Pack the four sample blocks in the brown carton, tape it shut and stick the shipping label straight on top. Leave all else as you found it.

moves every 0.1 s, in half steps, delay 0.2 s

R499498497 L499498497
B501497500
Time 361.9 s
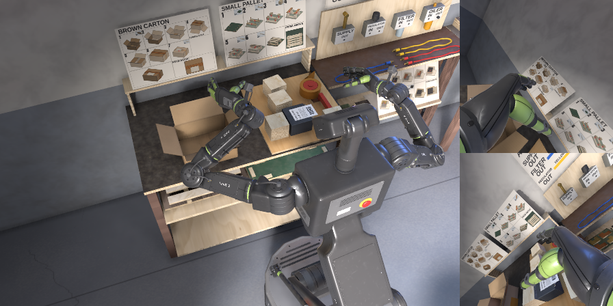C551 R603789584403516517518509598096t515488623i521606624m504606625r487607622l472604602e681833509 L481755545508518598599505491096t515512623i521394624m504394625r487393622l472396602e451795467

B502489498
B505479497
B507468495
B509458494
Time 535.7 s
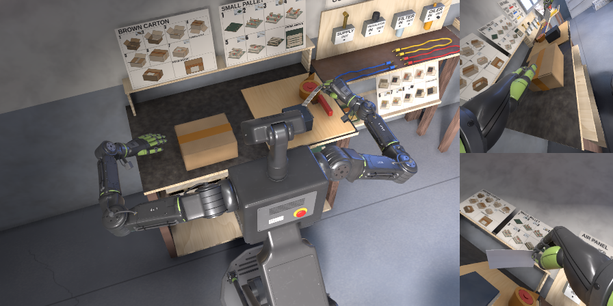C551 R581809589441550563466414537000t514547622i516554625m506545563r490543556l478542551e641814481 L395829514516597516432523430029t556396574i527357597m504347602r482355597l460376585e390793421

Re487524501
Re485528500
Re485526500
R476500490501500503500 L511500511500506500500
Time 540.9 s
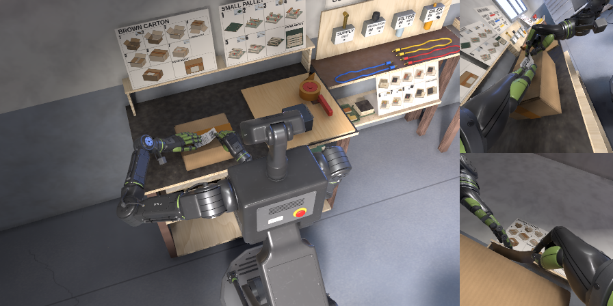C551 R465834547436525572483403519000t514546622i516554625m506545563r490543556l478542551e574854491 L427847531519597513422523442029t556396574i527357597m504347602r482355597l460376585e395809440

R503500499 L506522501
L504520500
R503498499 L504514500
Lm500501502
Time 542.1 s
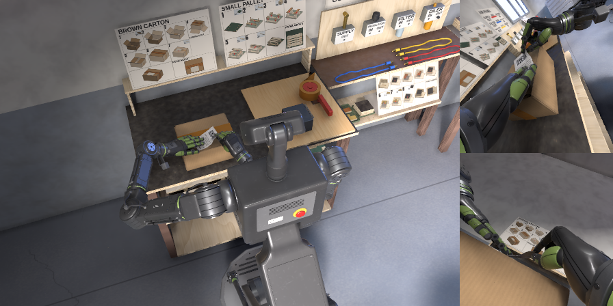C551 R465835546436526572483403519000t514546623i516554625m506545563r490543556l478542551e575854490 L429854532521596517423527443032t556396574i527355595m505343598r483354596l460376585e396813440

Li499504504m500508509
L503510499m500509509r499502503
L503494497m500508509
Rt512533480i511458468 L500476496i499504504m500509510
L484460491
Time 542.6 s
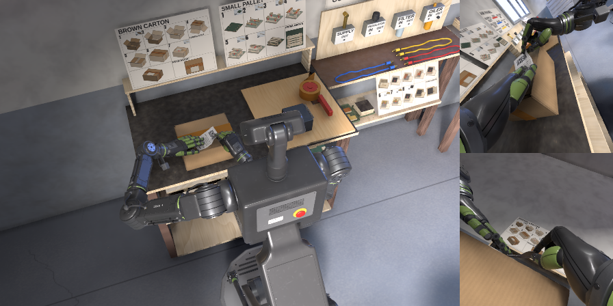C551 R465835546436526572483403519000t514546623i516554625m506545563r490543556l478542551e574854490 L429854532521596517423527443031t556396574i527356595m505344599r482354597l460376585e396813439

R501496498501500498500 L462450486i500499499r501500499
R492486494504500486500 L446446479m500497497
R482474490508500475500 L433448474m500495494r501500500e484464482
R479466487511500470500 L429448474i500499499m500495495r500501500
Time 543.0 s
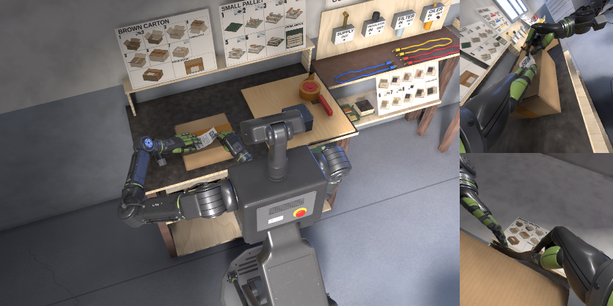C551 R465834547436526572482404519000t515546623i516554625m506545563r490543556l478542551e574854490 L425847531519597514422524442025t556396574i526359599m505353608r482357600l460376585e395809439

R479466487511500470500 L434450476m500497497r499497496
R481468490512500472500 L461468485
R481474490509500473500
R483476488507498479500 Lr500496495
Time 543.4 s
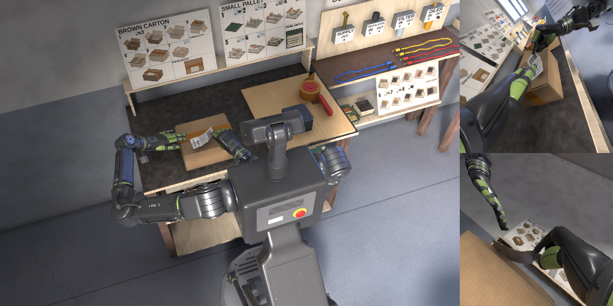C551 R461829544442534574463408513000t515546623i516554625m506545563r490543556l478542551e570854490 L410836526519597514422523442029t556396574i526357597m505347602r483360603l460376585e392803435

R487478490505498483500
R491482492505500487500
R494484493504500491500
R498490495
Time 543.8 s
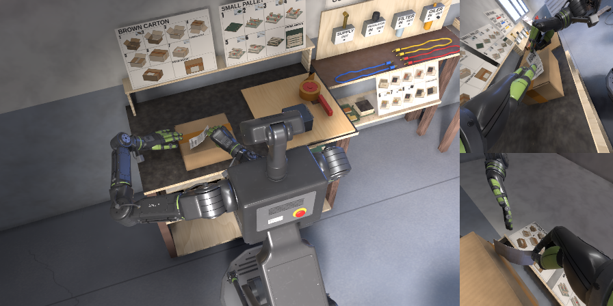C551 R457824543448539576448415508000t515546623i516554625m506545563r490543556l478542551e567850499 L408835525519597514422523442029t556396574i526357597m505347602r483358602l460376585e392802435

hold
hold
R507490505496504514500
R511484509492510525500
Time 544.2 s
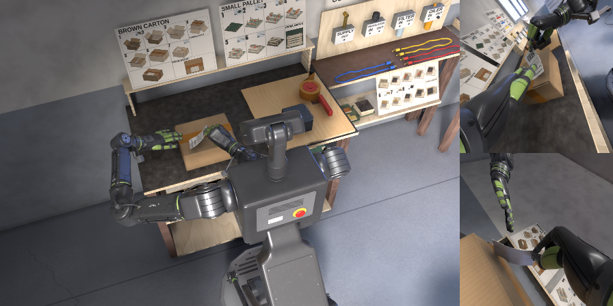C551 R456822542449540576445417507000t515546623i516554625m506545563r490543556l478542551e566849501 L408835525519597514422523442029t556396574i526357597m505347602r483358601l460376585e392802435

R514486508491512531500
R516490509493512532500
R518494510494514530500
R517492507495514528500
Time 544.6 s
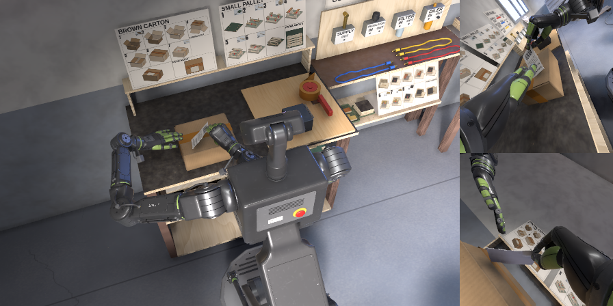C551 R457820544448536578458410513000t515546623i516554625m506545563r490543556l478542551e563852493 L408835525519597514422523442029t556396574i526357597m505347602r483358601l460376585e392802435

R511496505497508518500
hold
hold
hold
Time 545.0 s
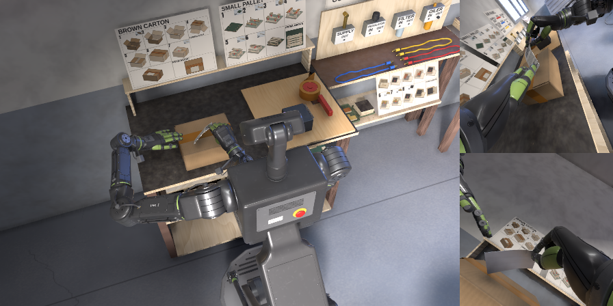C551 R460819545448529580477405520000t515546623i516554625m506545563r490543556l478542551e560855484 L408835525519597514422523442029t556396574i526357597m505347602r483358601l460376585e392802435

R498494510
R494492519
R497500518
R502512510
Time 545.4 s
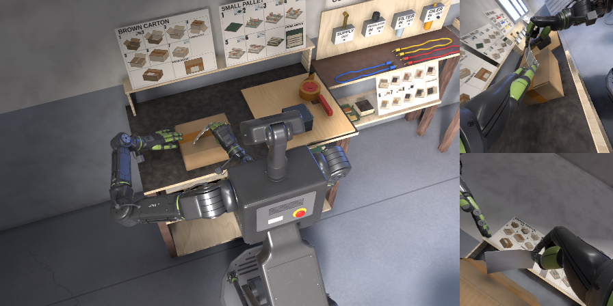C551 R459819546448529581477405520000t515546623i516554625m506545563r490543556l478542551e560855484 L408835525519597514422523442029t556396574i526357597m505347602r483358601l460376585e392802435

R510520502499500502500
R515524496
R518524493498498504500
R520524493e528502501
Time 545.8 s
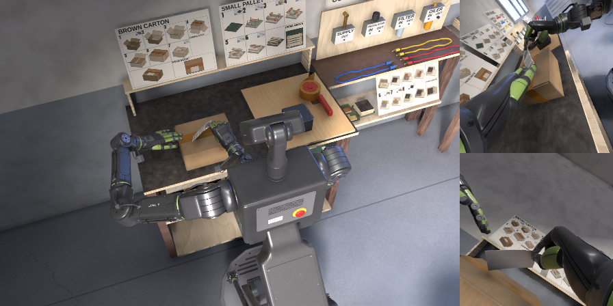C551 R459821549448529581478405520000t515546623i516554625m506545563r490543556l478542551e560855485 L408835525519597514422523442029t556396574i526357597m505347602r483358601l460376585e392802435

R520526493500498504500
R520524493499498506500
R518526494498496506500
R514524493498496506500
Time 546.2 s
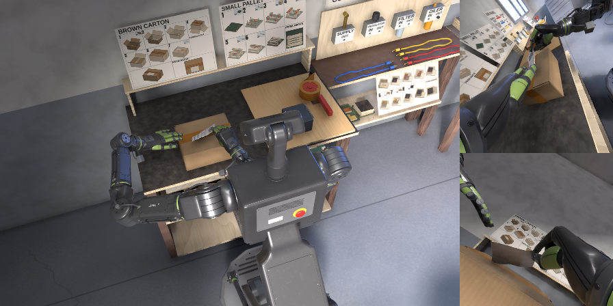C551 R463827548446528580480404520000t515546623i516554625m506545563r490543556l478542551e566855485 L408835525519597514422523442029t556396574i526357597m505347602r483358601l460376585e392802435

R514524493499496506500
R513524495500496504500
R508514497
R503502497499500502500
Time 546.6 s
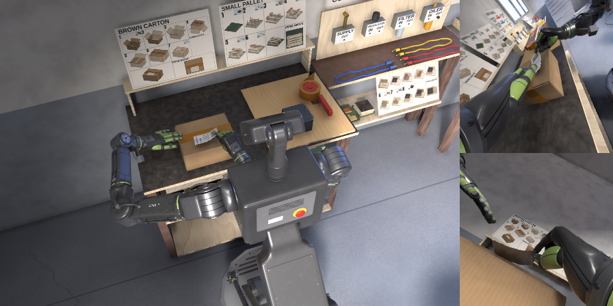C551 R466833546443526578484404521000t515546623i516554625m506545563r490543556l478542551e571856485 L408835525519597514422523442029t556396574i526357597m505347602r483358601l460376585e392802435

R503498499
hold
L506498501
L530508506
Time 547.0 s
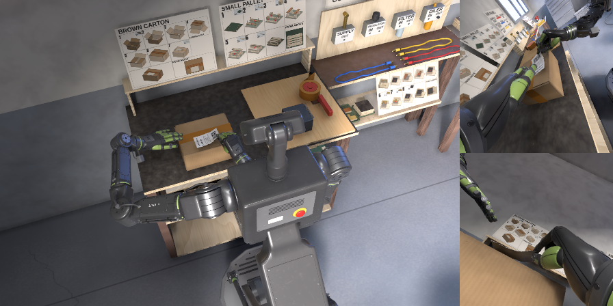C551 R467834546442526577485403521000t515546623i516554625m506545563r490543556l478542551e572855485 L408835525519597514422523442029t556396574i526357597m505347602r483358601l460376585e392802435

L555520513
L566526517
L562528518
L549528512
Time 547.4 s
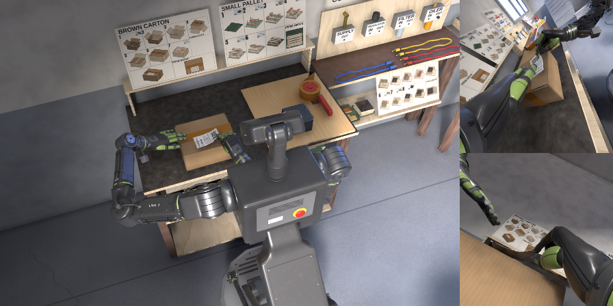C551 R467835546442526577485403521000t515546623i516554625m506545563r490543556l478542551e572855485 L414837527519597513422523442029t556396574i526357597m505347602r483358601l460376585e392804436

L535530509
L525532507
L520532504
L512528503
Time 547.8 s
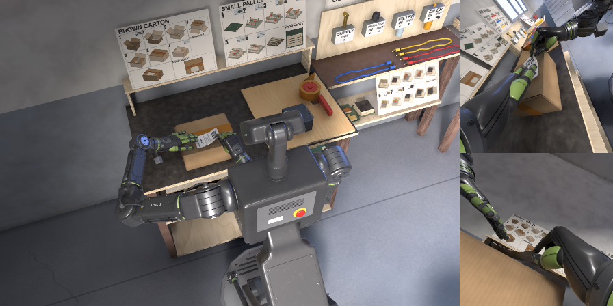C551 R467835546442526577485403521000t515546623i516554625m506545563r490543556l478542551e572855485 L424844530518597513422523442029t556396574i526357597m505347602r483358601l460376585e394808438

L506524501
L504522500
L504522500
hold
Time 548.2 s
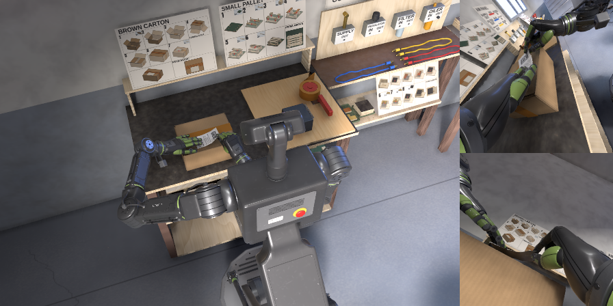C551 R467835546442526577485403521000t515546623i516554625m506545563r490543556l478542551e572855485 L427850531519597513422523442029t556396574i526357597m505347602r483358601l460376585e395811439

L503510497r499499498
Li501501502r499499498
Lm500503503r499499498
Lr499499497
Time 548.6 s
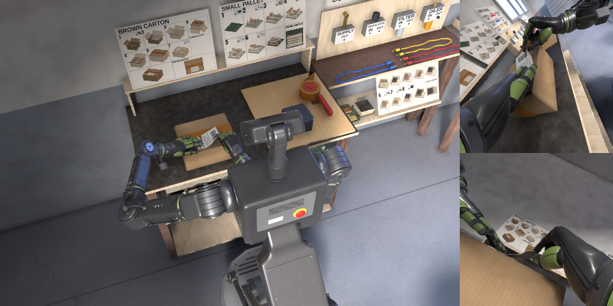C551 R467834546442526577485403521000t515546623i516554625m506545563r490543556l478542551e572855485 L427853531520597516422525442031t556396574i526356596m504345600r483356598l460376585e396812438

R502500496500502500500 L503506499m500503504r499499497
R501500494500506500500 Lm500504504r499499497
R501500492500508500500 Lm500504505r499500497
R501500492500506500500 Lr499499496
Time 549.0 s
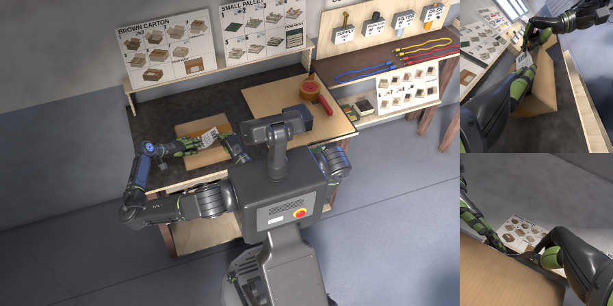C551 R467835546442526578485403521000t515546623i516554625m506545563r490543556l478542551e572856485 L427853531520597516422525442031t556396574i527356596m504345600r482355598l460376585e396812438

R502500494 L503510499m500505505r500500497
L503512499i500501501m499505506r501500500e498494504
Lm499506507r500499501
Lm499506507
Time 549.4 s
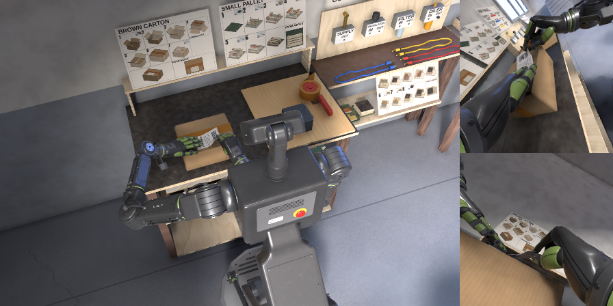C551 R467835545446526580486403521000t515546623i516554625m506545563r490543556l478542551e570856483 L427853531520597515422525442031t556396574i527355596m505344599r482355595l460376585e396813438

Li500503504m499508508r500502503
Li500504504m499508509
Rt509525487i508465478
R501494498t503509497i502487495
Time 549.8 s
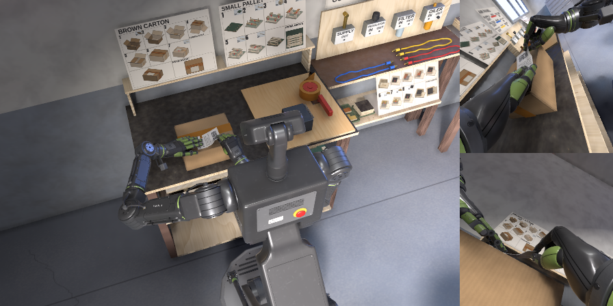C551 R467835545446526580486403521000t515546623i516554625m506545563r490543556l478542551e570856483 L427854531521597516422526443032t556396574i527355595m504344599r482354595l460376585e396812438

R501490498t500499500i500501500 Li500504504m499509509r501502502
R502490501t500497500i500503500 Lm499509510
R504490502t501496500i500505500 Li500504505r501502503
Rt501486500i499512500m500499505r500498504l501498503 Li500503504m499509510
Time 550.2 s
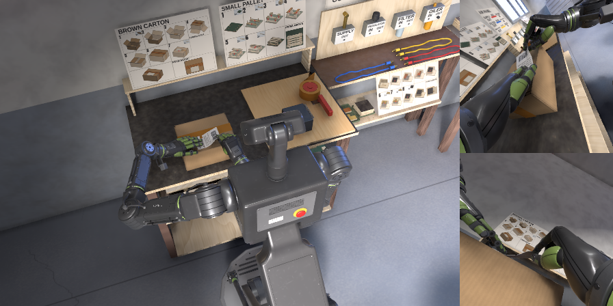C551 R467834544446526580486403521000t514544623i516555625m506545563r490543556l478542551e570856483 L427853531521596516422526443031t556396574i527356596m504345600r482355596l460376585e396812438

R502496501t500484500i499509500m500499504r500499504l500499503
Rt500484500i499504500m500499507r500498507l500499504 Li500504504m499510510
Rt500490500m500500504
Rt501494500m500501504r500500503 L500512496m499510510
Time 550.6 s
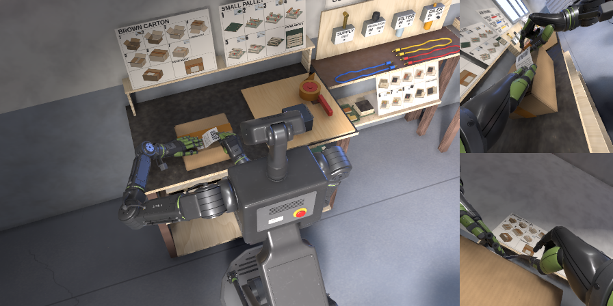C551 R467833545446526580486403521007t515532623i516565625m507544566r490541559l478541553e570856483 L427853531521596516422526443030t556396574i527356596m504345601r482355597l460376585e396812438

Rt501498501m500500502r500500502l500500502 Li500504505
Rt501500501m500500502r500500502 Lm499510510r500501501
Rt501502501m500500502r500500502
Rt501503500m500500502r500500502l501500501 Li500503504
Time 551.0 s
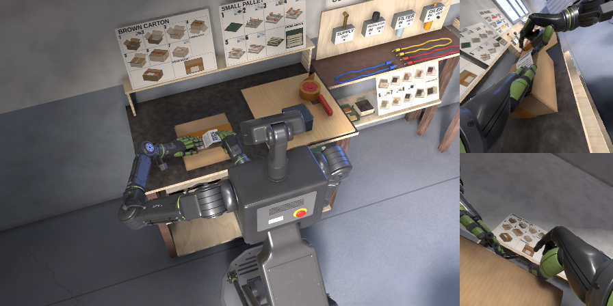C551 R467833545446526580486403521017t515523624i515565625m507544571r490541564l478540556e570856483 L427853531521596517422527443030t556396574i527357597m504346601r482355598l460376585e396812438

R508500501t501504500 Lm499510511
R517498501t500504500m499500502
R524498499l500499501 Li500506506
R527498498t500503500m500500501 Li500507507m499509510r501501501
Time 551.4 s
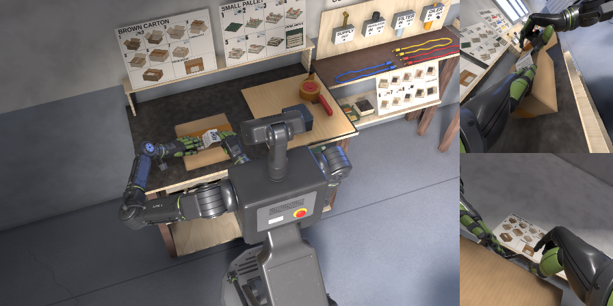C551 R467833545446526580486403521014t515525624i515564625m507544573r490541566l478540558e570856483 L427853531521596516422527443030t556396574i527356597m504346601r482355598l460376585e396812438

R535492493500502500500t497504499 Li500506505m499509509
R547484481t495505499l501500501 Li500503503m499509510
R561472465t492505499 Lm499510510r500501501
R572464448t492504499 Li499503503m498509510
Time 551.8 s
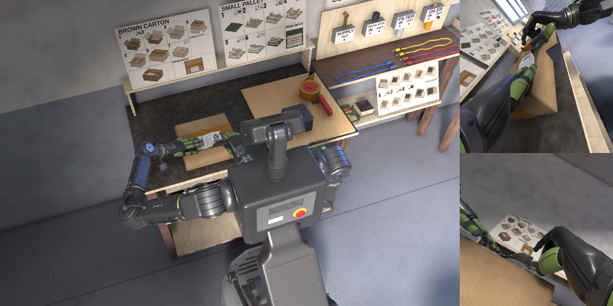C551 R472833544446526580486403522013t521526625i515564625m506544575r490540566l478539559e575856481 L427853531521596516422527443030t556396574i528357597m505345601r483355598l460376585e396812438

R556470456t499500500 Lm498511511
R526484481 Lm498510509
Li499504504m499510509r500501501
Rt501499500l500499500 Lm499512511
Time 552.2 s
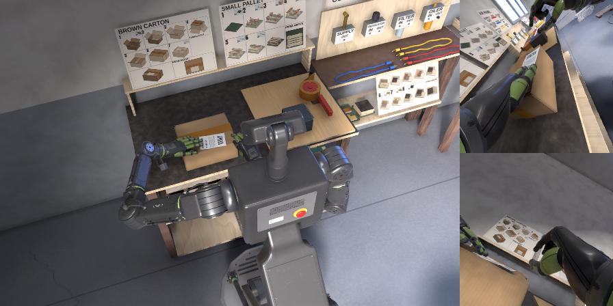C551 R485826535446526580486403522009t513531624i515564625m506544575r490541566l479540559e586856474 L428853531521596516422527443030t556396574i527357597m504345601r483355598l460376585e396812438

Li499504505
Lm499512512r499500501
R499500502 Lm499513512
R497502503
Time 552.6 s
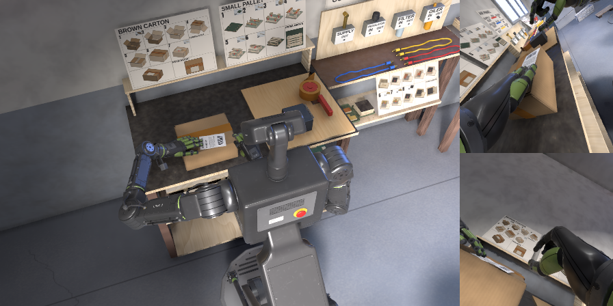C551 R485826534446526580486403522010t515529624i515564625m506544575r490540566l479539560e587856474 L428853531521596516422526443030t556396574i527357597m504346601r483356598l460376585e396812438

Lr500501500
Li499503504m499512512r501504504
Lr500500499
Li500503503r500499498
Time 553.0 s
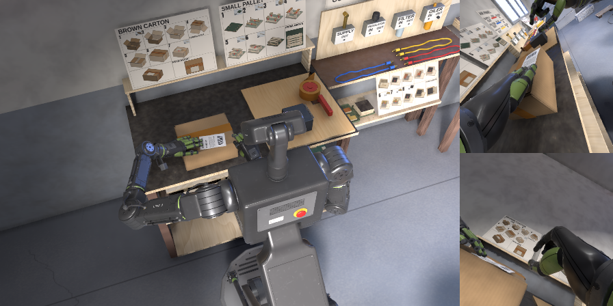C551 R485826534446526580486403521010t515529624i515564625m506544575r490540566l479539559e586856474 L428853531521596516422527443029t556396574i527357597m504347601r482356599l460376585e396812438

Li499505505m500513512r500499497
L498512495493494506500i499504504r500499497
L501512494493490506500i500502502r500499496
L499512493493490506500m499513512
L499510493493490506500
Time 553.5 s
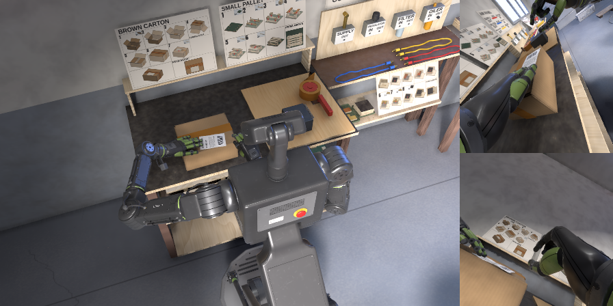C551 R485826534446526580486403522010t515529624i515564625m506544575r490540566l479539559e586856474 L428853531521596517423527442029t556396574i527358598m505347602r482356599l460376585e396812438

L499510493493488506500i499502501m498513513r500500501
L499510493493488506500r500501503
L499512493493488506500i498501501m497512512
L499512493493488506500r500499500
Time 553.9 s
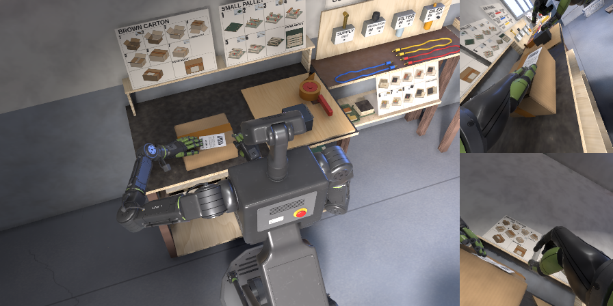C551 R485826534446526580486403521010t515529624i515564625m506544575r490540566l479539559e586856474 L428853530520596518427527437029t556396574i528358598m506347602r482355596l460376585e395811435

L498512495494488504500r500499499
L498512495492488503500m496513512
L497510497i499502502m495513512
hold
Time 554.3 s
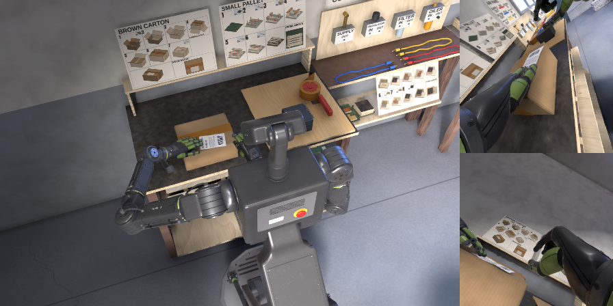C551 R485826534446526580486403521010t515529624i515564625m506544575r490540566l479539559e586856474 L429853529518596519431526432029t556396574i527357597m506346602r482355598l460376585e394809432

L494512499494496504500i499502503m494513512
L494512499i499502503
Li499501502m493512512
R497504501
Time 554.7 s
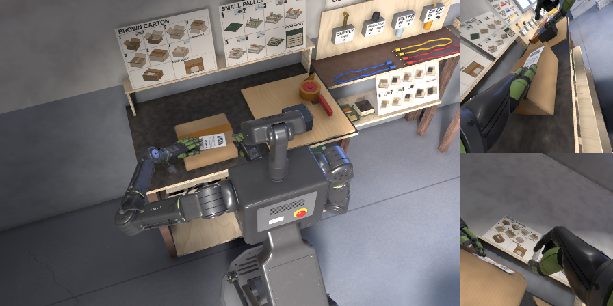C551 R485826534446526580486403521010t515529624i515564625m506544575r490540566l479539559e586856474 L430853529518596520433526431029t556396574i526357597m507347602r482355598l460376585e394809431

R482522501 Li500501501
R466542503 Li500501500
R461550505 Lm493512511
R463546506 Li500501501
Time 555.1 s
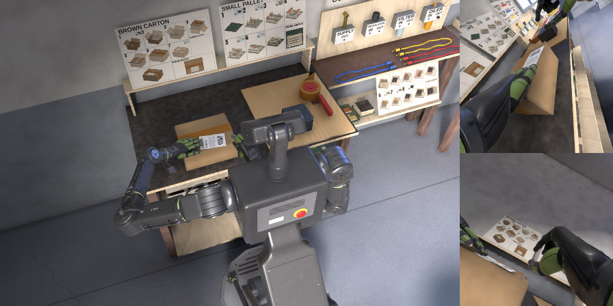C551 R483828534446526580486403521010t515529624i515564625m506544575r490540566l479539559e585857474 L429853528518596520433527431030t556396574i526357598m505347602r482355598l460376585e394809431

R469532511 Li500502502
R476518516
R482510521 Li500501502
R485506520 Li500502503
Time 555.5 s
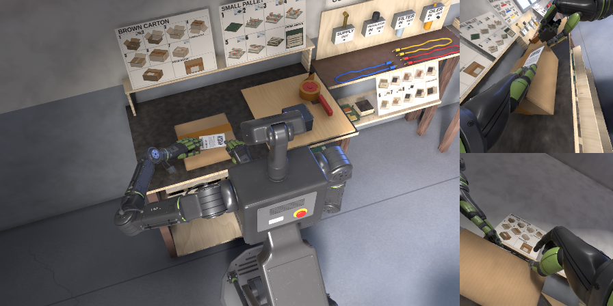C551 R475838535446526580486403521010t515529624i515564625m506544575r490540566l479539559e579857476 L429853528518596520433527431030t556396574i526357597m505346602r482355598l460376585e394809431

R490504513 Li500501502m493513512
Li500501501
hold
Li501502502m494512511
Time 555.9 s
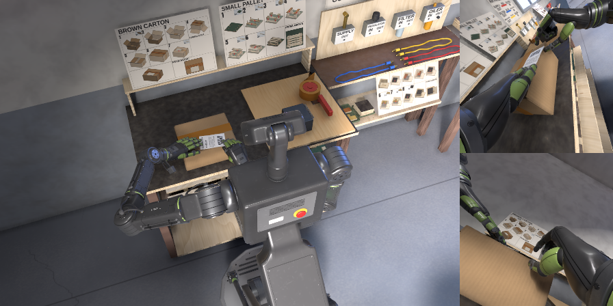C551 R472839538446526580486403521010t514529624i515564625m506544575r490540566l479539559e576857479 L429853528518596520433527431030t556396574i526357597m504347602r482355598l460376585e394809431

R499500506 Li501501501
R500494504
R501490503
R501488503
R501486503t501501500 Li501501501
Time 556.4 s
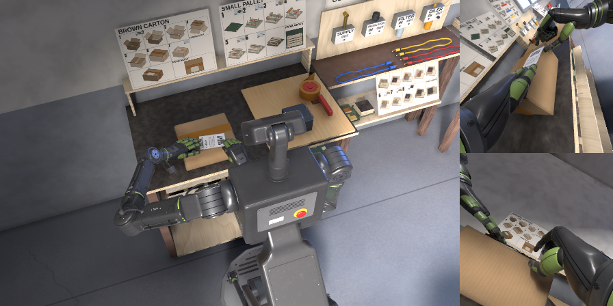C551 R472839538446526580486403522011t515528624i515564625m506544575r490540566l479539559e576857478 L429853528517596520433526431030t556396574i526357597m504347602r482355598l460376585e394809431

R500486504
R499488506
R499490508
R496490509t500504499 Lm495512511
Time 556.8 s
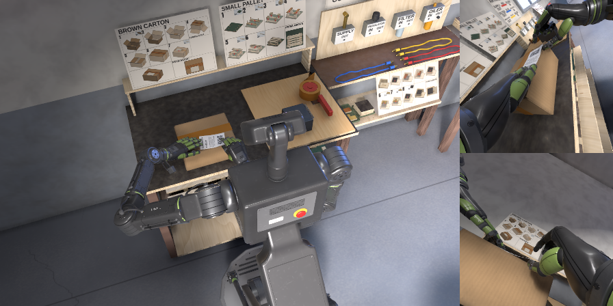C551 R472836538446526580486403522012t516528625i515564625m506544575r490540566l479539559e575857478 L429853529518596520433527431030t556396574i527357597m504347602r482355598l460376585e394809431

Rt500506499
R498496506t499504499
Rt499500500 Li500501501
Lm495512512
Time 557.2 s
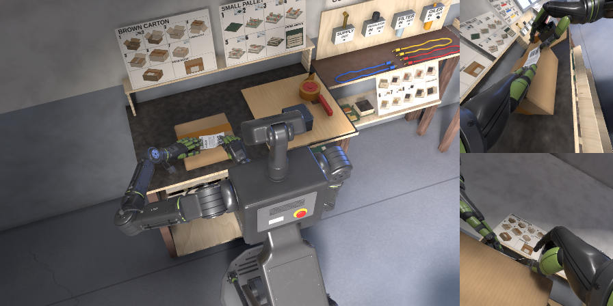C551 R471834539446526580486403522010t516529624i515564625m506544575r490540566l479539559e574857478 L429853529517596520433526431030t556396574i527357597m504347602r482355598l460376585e394809431

hold
hold
R501502503495500496500t500505500i500496500
R498504504490500493500
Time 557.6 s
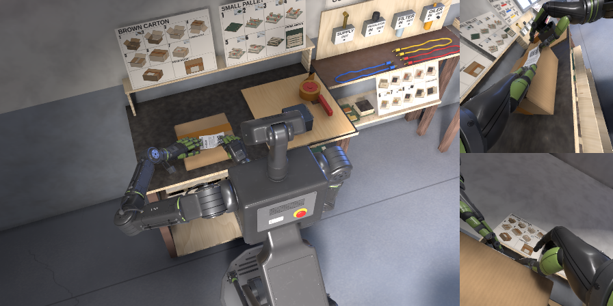C551 R471834539446526580486403521010t515529624i515564625m506544575r490540566l479539559e574857478 L429853529518596520433526431030t556396574i527357597m504346602r482355598l460376585e394809431

R498502504486500492500t500505500i500495500e491504485
R497502503486500492500t500504500i501495500e494502493
R498502504486500492500t500504500i501495500e495500502 Li499501501
R498502504488500493500t500504500i501495500
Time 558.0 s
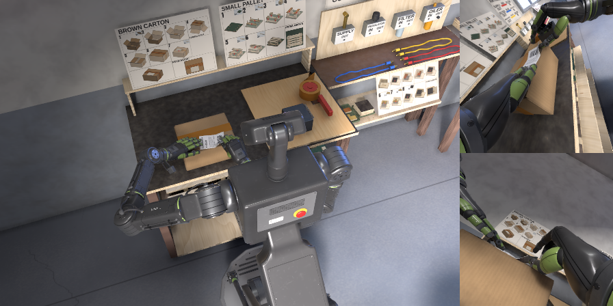C551 R471835540447533578482406527003t515534624i515560625m506544575r490540566l479539559e573857476 L429853529518596520433527431030t556396574i527357597m504346602r482355598l460376585e394809431

R499502502492500494500t500504500i501495500
Rt499504500i500495500
Rt500505500
Rt500503499i500497499r500500499 Lm496513511
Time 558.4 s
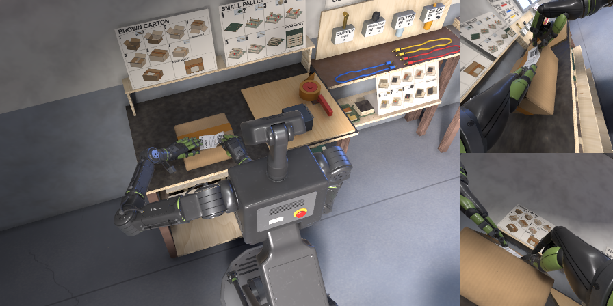C551 R470836540449542575477409535000t515538624i517554626m506544575r490540566l479539559e572858476 L429853529518596520433527431030t556396574i527357597m504346602r482355598l460376585e394809431

Rt501507497i502492497m500500498r500500498l500501498 L496506500
Rt501510496i502489496m500500497r500500497l501500497 L496488498
R499496502i502491496m500500497r500500497l501501497 L490468498491498505500m496513512
R496490500502500494500t500510496i501490496m500500497r500500497l501501497 L466452494494506504500i500499500m498512510
